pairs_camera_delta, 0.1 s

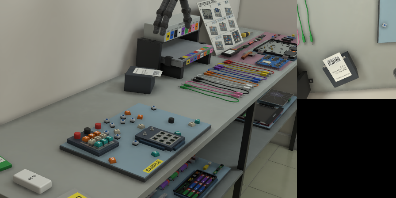R 96 -272 1680, -8 93 36, -62 24 -75, 152, tips 0 -92 177, 15 90 178, -15 90 178. Base. Camera 654, 7 -93 -37

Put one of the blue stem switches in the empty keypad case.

position x=-5 y=+2 z=-5 rotation rx=+0.3 ry=+0.1 rz=-0.3 thumb thumb_x=+0 thumb_y=+0 thumb_z=+0 | base forward=+2 left=+37 turn_left=+3.4
